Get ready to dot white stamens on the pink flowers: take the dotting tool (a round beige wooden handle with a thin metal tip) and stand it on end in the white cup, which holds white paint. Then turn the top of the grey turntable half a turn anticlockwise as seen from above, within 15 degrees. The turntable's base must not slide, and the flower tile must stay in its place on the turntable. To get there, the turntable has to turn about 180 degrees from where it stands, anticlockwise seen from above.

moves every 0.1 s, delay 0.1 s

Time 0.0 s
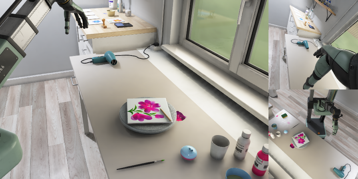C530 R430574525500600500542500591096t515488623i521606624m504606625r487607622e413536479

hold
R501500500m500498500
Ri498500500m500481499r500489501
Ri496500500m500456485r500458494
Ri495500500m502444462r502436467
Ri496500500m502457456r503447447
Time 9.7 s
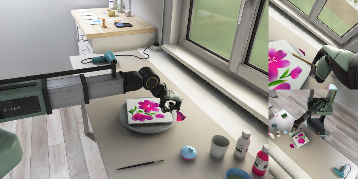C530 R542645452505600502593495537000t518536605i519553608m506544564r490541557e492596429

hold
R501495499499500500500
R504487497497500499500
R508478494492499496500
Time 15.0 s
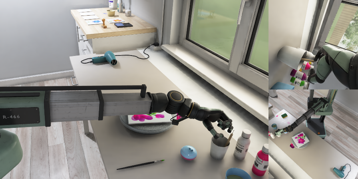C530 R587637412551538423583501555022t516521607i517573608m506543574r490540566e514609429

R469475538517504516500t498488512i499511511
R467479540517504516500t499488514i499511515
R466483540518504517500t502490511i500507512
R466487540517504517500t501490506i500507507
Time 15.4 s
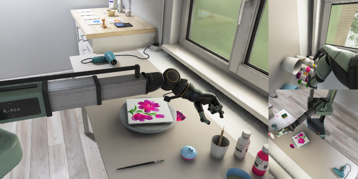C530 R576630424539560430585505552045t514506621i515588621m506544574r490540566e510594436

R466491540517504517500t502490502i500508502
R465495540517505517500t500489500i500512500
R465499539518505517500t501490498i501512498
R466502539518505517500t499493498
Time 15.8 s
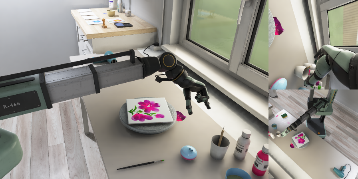C530 R564628438523579442586512550064t516493624i515601625m506544574r490540566e507584443

R466506538518505516500i500503499
R467510537518505516500
R467515536518505517500
R468519535518505517500
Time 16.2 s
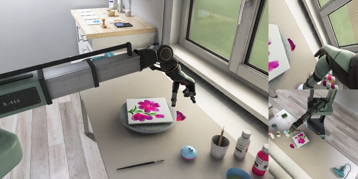C530 R552631452505591459586517548071t515488623i515605624m506544574r490540566e505581446

R471526533517505517500
R474532529517504516500
R479536523515504514500
R484537517512503511500
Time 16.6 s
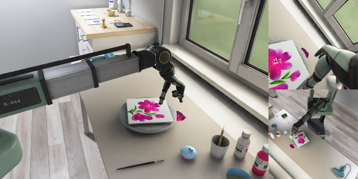C530 R542640464486597478584524548072t515488623i515606624m506544574r490540566e505587448

R490534511
R495528506
R498519503501501501500
R499511501
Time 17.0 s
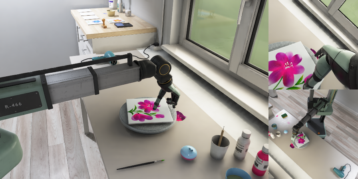C530 R538649467478597486583526549072t515488623i515606624m506544574r490540566e505594448

hold
hold
hold
hold
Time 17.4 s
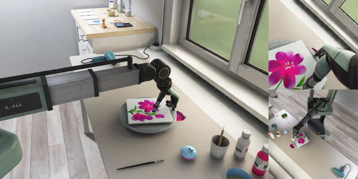C530 R538652468478597487584526548072t515488623i515606624m506544574r490540566e505596448

hold
Ri501500500
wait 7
R499500505
R498501510
R496501518
R494501525500499501500i500502499
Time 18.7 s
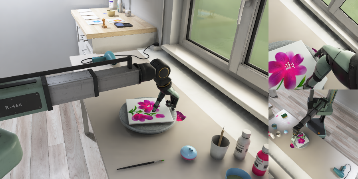C530 R538652469478597487584526548071t515488623i515605624m506544574r490540566e505596449

R488501533
R483501538
R474501541
R468501541
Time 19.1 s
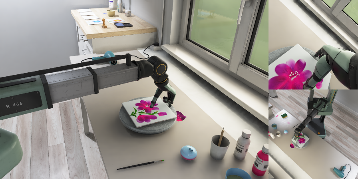C530 R534652480478597487583526549071t515488623i515604624m506544574r490540566e501596459

R460501537i500503499
R455501531
R451501524i500504498
R448501518
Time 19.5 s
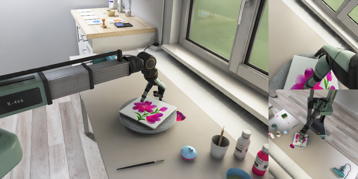C530 R523652491478597487583526549072t515488623i515605624m506544574r490540566e492596467

R446501510i501502499
R445501501
R446501492
R448501485
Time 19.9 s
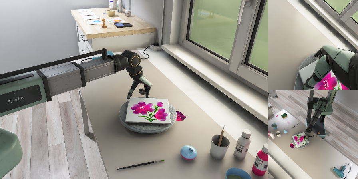C530 R506652495478597487583525549071t515488623i515605624m506544574r490540566e476596469

R451501477
R454501470i500504498
R459501463
R465501458
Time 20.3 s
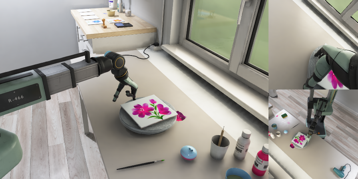C530 R489652489478597487583525549071t515488623i516605624m506544574r490540566e460596462

R473501455i500504498
R480501455
R487501459i500505497
R493501464
